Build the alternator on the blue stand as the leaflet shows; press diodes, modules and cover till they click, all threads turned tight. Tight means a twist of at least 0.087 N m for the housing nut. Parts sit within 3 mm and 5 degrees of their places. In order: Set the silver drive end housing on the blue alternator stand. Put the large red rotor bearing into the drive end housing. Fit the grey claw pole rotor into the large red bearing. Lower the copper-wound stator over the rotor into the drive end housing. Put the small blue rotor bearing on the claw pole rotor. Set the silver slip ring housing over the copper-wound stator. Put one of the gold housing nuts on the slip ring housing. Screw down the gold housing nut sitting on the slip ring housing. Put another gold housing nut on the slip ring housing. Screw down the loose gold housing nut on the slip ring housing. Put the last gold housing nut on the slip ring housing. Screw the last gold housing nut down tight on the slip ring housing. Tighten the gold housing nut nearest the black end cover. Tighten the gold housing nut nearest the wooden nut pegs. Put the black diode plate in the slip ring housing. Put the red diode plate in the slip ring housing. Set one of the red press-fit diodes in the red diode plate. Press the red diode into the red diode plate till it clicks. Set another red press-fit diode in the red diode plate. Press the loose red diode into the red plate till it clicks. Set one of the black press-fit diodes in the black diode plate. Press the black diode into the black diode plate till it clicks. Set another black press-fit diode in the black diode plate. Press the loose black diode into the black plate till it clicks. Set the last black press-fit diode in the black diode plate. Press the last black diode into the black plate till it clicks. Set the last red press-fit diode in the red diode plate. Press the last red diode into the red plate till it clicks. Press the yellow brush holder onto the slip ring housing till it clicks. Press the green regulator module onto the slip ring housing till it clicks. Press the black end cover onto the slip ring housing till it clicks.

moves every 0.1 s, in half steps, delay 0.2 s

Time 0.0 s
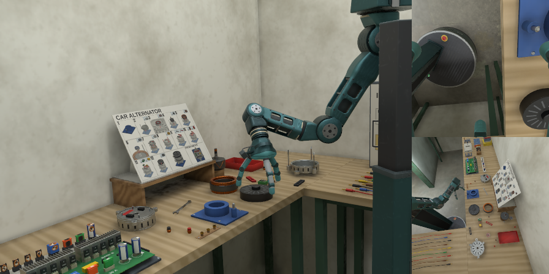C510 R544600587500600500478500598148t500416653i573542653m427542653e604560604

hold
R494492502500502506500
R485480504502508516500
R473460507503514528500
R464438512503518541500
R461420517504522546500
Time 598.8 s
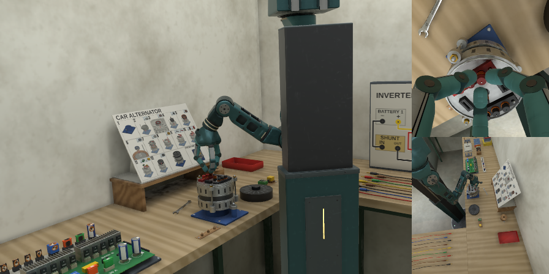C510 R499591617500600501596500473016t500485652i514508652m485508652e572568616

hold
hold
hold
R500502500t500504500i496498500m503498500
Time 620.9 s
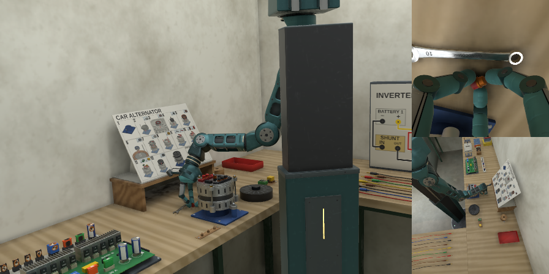C510 R480631633500600500577500564015t500485652i513508652m486508652e556564625

Rt500502499i498499499m503498499
Rt500507498i495497497m507496497
Rt500510496i491495494m512493494
Rt500510496i490494494m512493494
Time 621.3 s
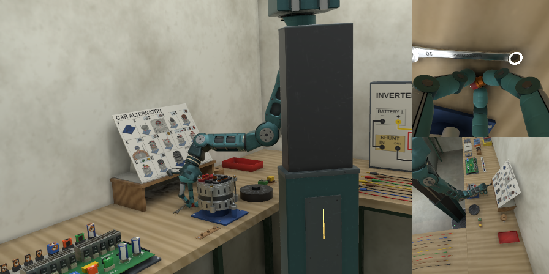C510 R480631633500600500577500564013t500485652i511506652m486508652e556564625

Rt500509496
hold
hold
hold
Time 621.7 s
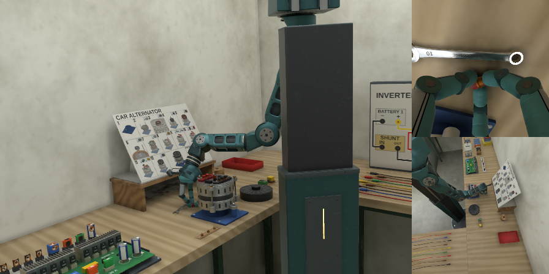C510 R480631633500600500577500564010t500486652i510506651m487507652e556564625

hold
R501496502
R501490502
R500486500
R500486500
hold
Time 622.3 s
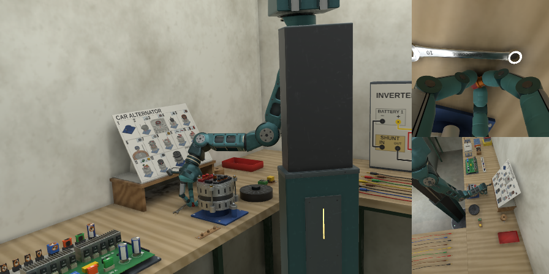C510 R480630633500600500577500563010t500486652i510506651m487507652e556564625

hold
hold
R502486501
R508474508500502500500
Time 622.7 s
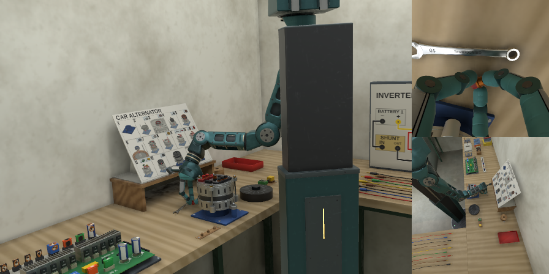C510 R480628633500600500577500564010t500486652i510506651m487507652e556564625

R524478529499508498500i491495495m512495494
R543488552499514498500m512495494
R561494573500520500500m512495494
R573498586500524500500m512495494
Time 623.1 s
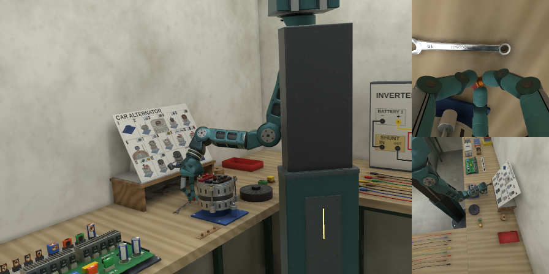C510 R483624638500600500580500560010t500486652i510506651m487507652e560565626

R578500591500526500500i491496495m512495494
R579500593500526500500m512495494
R579500593502526499500m512495494
R577502593501526498500m512495494
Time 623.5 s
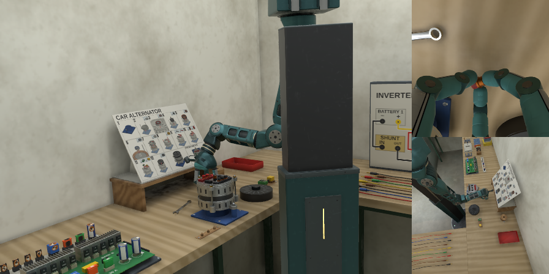C510 R499624656500600499589501545010t500486652i510506651m487507652e570567627

R577504593501526498500m512495494
R577504593501526498500m512496494
R577504593502526499500m512496494
R577506593502526499500i491496496m512496494
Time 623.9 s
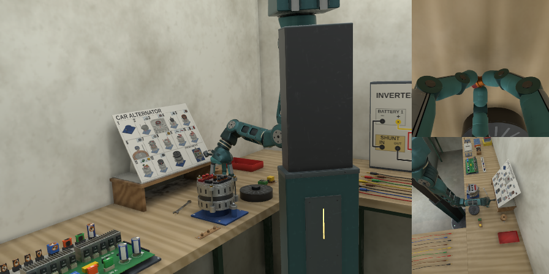C510 R516624676500600499596500526010t500487652i510506651m488507652e574567630

R573508586501524498500i491496496m512496494
R565510578501522498500i491496496m512496494
R546514556501514498500i491496495m512496494
R526516534500508500500i491496495m512496494
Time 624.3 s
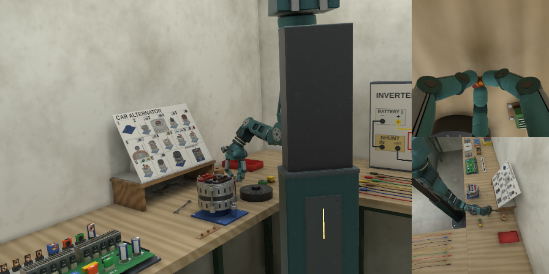C510 R532625696500600500600500508010t500487652i510506652m488507652e575566637

R510514514500504500500i491496495m512496494
R503514503i491496495m512496494
R499514498i491496495m512497494
R500512500502500499500i491496495m512497494
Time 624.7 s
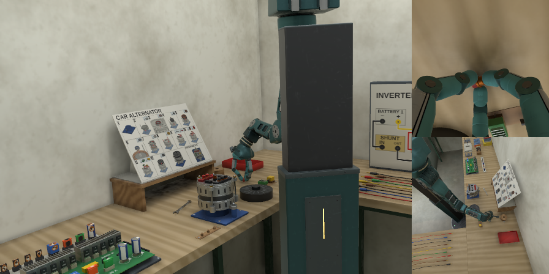C510 R538629702500600499600500502010t500487652i510506652m488507652e575565640

R500508500i491496495m512497494
Ri491496495m512497494
Ri490496495m512497495
Ri490495495m512497495
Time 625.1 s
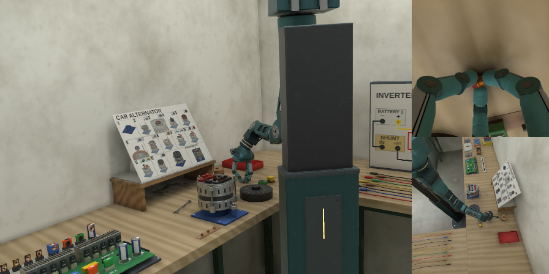C510 R538631702500600500600500502010t500487652i510506652m488507652e575565640

Rt500506497i493497496m509498496
R501502502t500502499i497499499m503499499
R503500503500502500500t500499500i501500500m499500500
Rt500499500i501501500
Rt500498500i502501500m499501500
Rt500498500i502501500m498501500
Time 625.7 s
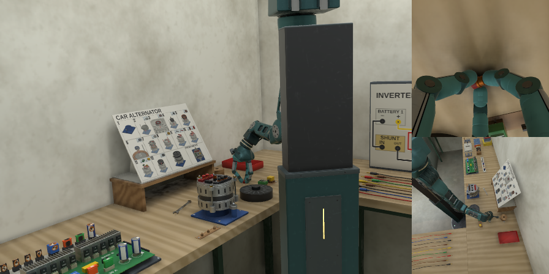C510 R538630703500600500600500501012t500485652i511507652m487508652e575565640

R500502500501500498500t500496500i503502500m497502500
R498500499512500492500t500497500
R497496497525500487500i503502500m499501500
R498496492532500481500
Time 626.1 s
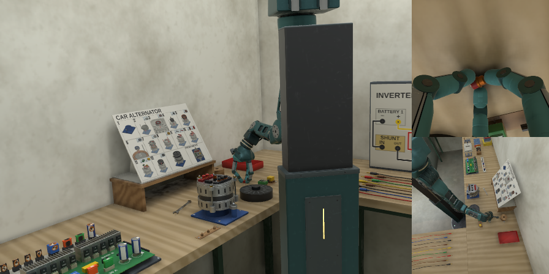C510 R538631703501600502600498501018t500483652i514508652m485509652e575565639

R496498493532500481500
R496498495533500483500
R496498495533500483500
R496500495532500481500
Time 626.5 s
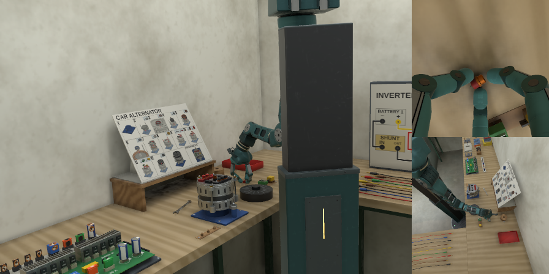C510 R538630702514596524599486499021t500481652i516509652m484509652e577567628

R498500494532500481500t500499500
R498500494533500483500i501500500m499500500
R496500495533500483500
R496502495532500481500
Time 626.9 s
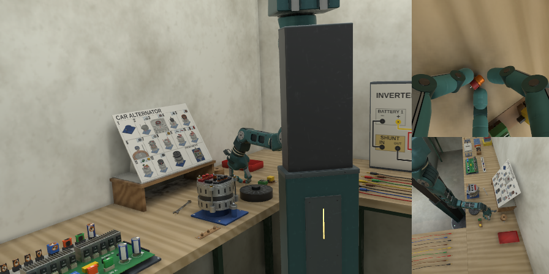C510 R538629702527584547596473494021t500481652i516509652m484509652e579568621

R496502495532500481500
R498504494531500483500
R499504496527498484500
R499502496525498485500
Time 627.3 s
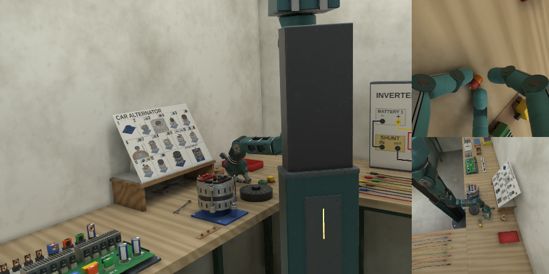C510 R537629701537566565592462486023t500480652i517510652m483510652e580568619

R499502496522500488500
R498500499
hold
hold
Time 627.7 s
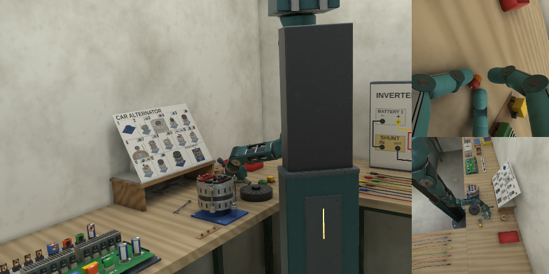C510 R537629701542551575588457480023t500481652i517510652m483510652e579568619

hold
R502502501503506497500
R501502502507512496500
R498502501505508496500
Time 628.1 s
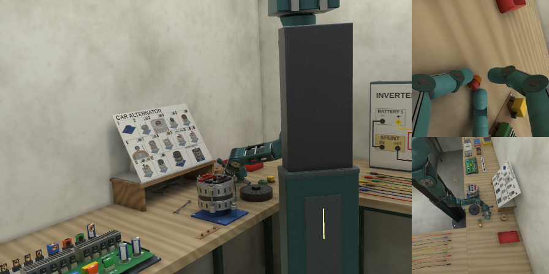C510 R537629701544549575587456478023t500481652i517510652m483510652e578568620

hold
hold
Rt500502500i498499500m501499500
Rt500504500i496498500m503498500
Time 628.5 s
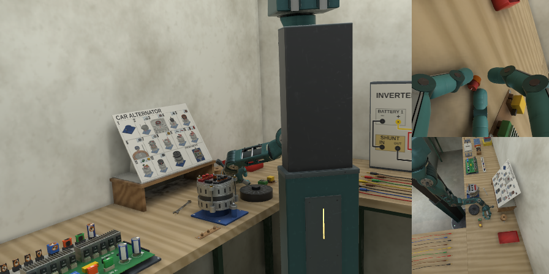C510 R537629701547547575585455474022t500481652i517510652m484510652e576568621

Rt500504500
Rt500504500i496498500m503498500
Rt500504500i496498500m503498500
Rt500504500i496498500m504498500
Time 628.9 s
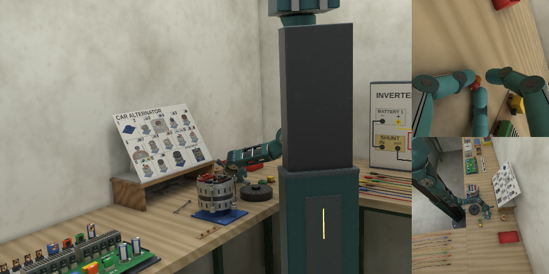C510 R537630701547547574586456474015t500484652i513508652m486508652e576568621

Rt500499500i496498500m499500500
Ri496497500
Ri496497500
Ri495497500
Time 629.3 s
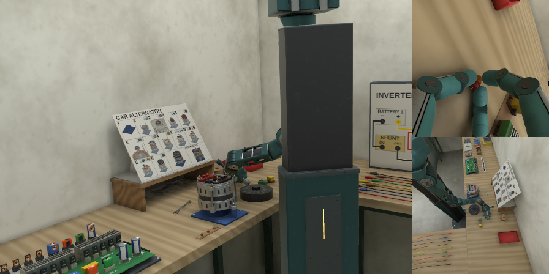C510 R537630701547547574586456474012t500485653i509505653m486508653e576568621

Rt500501499i499499499m501499499
Rt500505498i496497497m506497498
Rt500502500i498499500m502499500
Rt500499500i500500501m501500500
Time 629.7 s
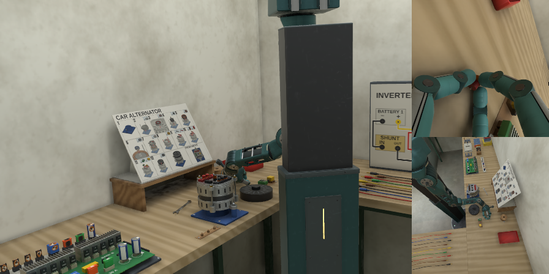C510 R537630701547547574586456474008t500485652i505503652m486508652e576568621

Rt500502499i497498499m504498498
Rt500506496i492496494m508495495
Rt500509496i490494493m510494494
Rt500506497i494496495m506496496
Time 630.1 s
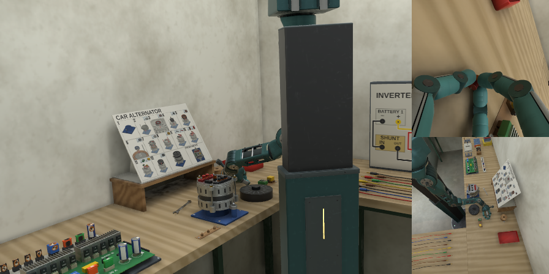C510 R537629701547547575586456474005t500486652i503502651m488507651e576568621

Rt500504499i496498498m505497498
hold
hold
Rm506496497
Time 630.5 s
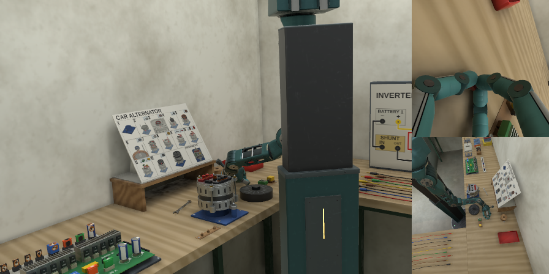C510 R537629701547547575586456474003t500487651i502501650m488507651e576568621

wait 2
Rt500502499i498499498m503498498
Rt500501500i499500500m500500501
Rt500499500i501501500m499501500
Rt500498500i502501500m498501500
Rt500497500i502501500
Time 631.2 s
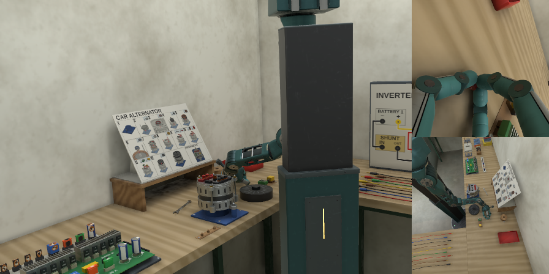C510 R537629701547547575586456474005t500487652i503502651m488507652e576568621

Rt500497500i502501500m497501500
Rt500497500i502501500
hold
Rt500501500i503502500
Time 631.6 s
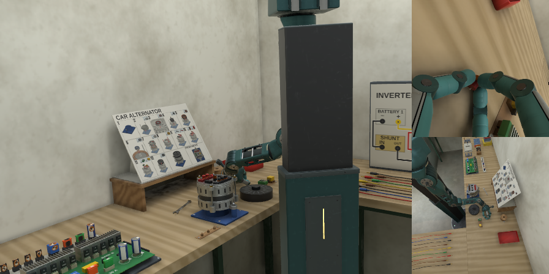C510 R537630701547547574586456474010t500483652i505503651m486508652e576568621

Rt500502500
hold
R500502500499498502500
R499504498497496503500
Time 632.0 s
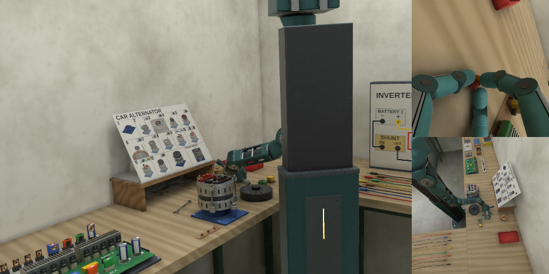C510 R537630701547547574586456474012t500484652i508504651m485509652e576568621

hold
hold
hold
R500502500t500498501i499499502m502499501
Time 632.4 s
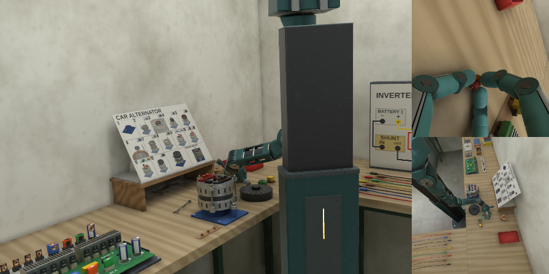C510 R537630701546549575587456476011t500484652i508505651m486508651e577568621

R501504502
hold
Ri496498500m499501500
Rt500502500i497498498m503498499
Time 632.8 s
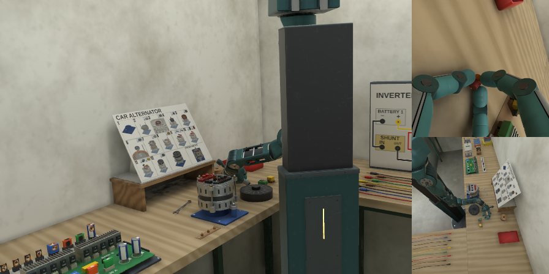C510 R537630701546549575587456476010t500484652i507504653m487507652e577568621

Rt500505498i493496495m507496496
Rt500507497i492495494m509495495
hold
Rm507496496
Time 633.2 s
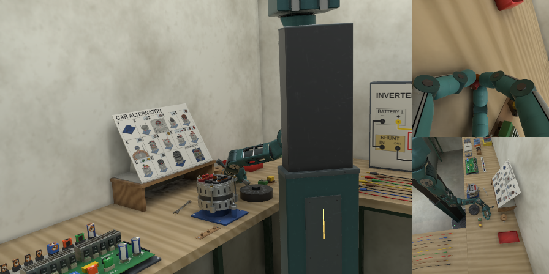C510 R537630701546549575587456476007t500485652i505503651m489507651e577568621

Ri494496496
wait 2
R500500500
R500496500
R500492500t500505498i496497498m505496498
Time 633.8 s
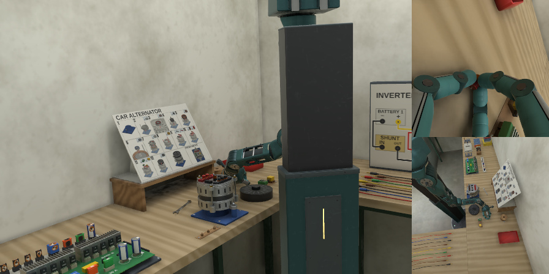C510 R537630701546549575587456476006t500485652i505503651m489506651e577568621

R500490500t500504498i499499500m504497498
Ri502500501m504497498
Ri501500501m504496498
Rt500504498m504496497
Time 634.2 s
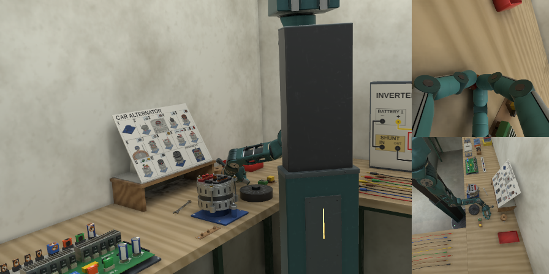C510 R537628701545549575587456476004t500486651i503502650m489506651e578568620

Rt500503499i498499499m503497499
R500498500498502501500t500502499i499499499m502498499
R501494504487506506500m502498499
R502492506476508513500m502497499
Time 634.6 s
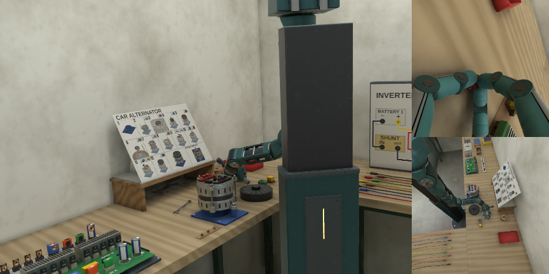C510 R537629701546549574587456476004t500486651i504502651m489506651e577568620

R502492506473510516500m503497499
R502492506472512518500
R500494508472512518500
R500496508473510516500
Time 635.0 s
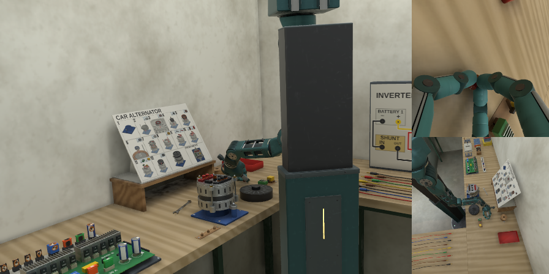C510 R537627701545564562589460477004t500486651i503502650m489507652e577568622

R501498504484506511500
R501498502495502504500
hold
hold
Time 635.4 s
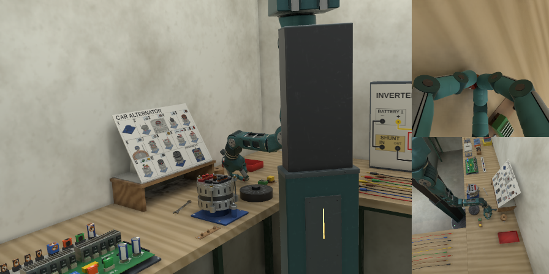C510 R537627702541577548591466477004t500486651i503502650m489506652e576568624

R502498501489504507500
R504498505478510516500
R505496509472512520500
R504498507472510520500
